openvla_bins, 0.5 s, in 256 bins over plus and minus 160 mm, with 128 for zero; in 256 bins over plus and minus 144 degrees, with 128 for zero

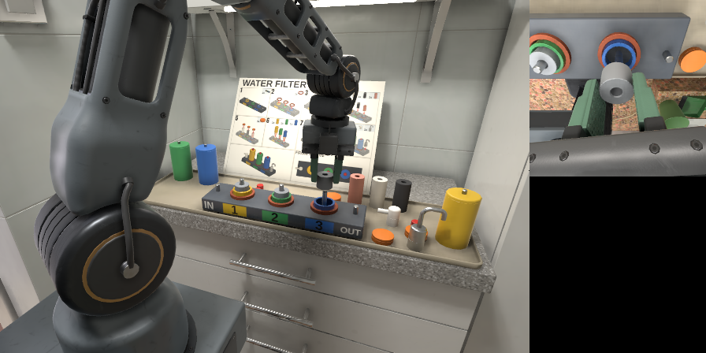R 122 -5 610, 1 91 41, 98 7 -17, 32. Camera 364, -2 -91 -40

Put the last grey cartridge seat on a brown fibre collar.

129 131 129 128 128 128 80
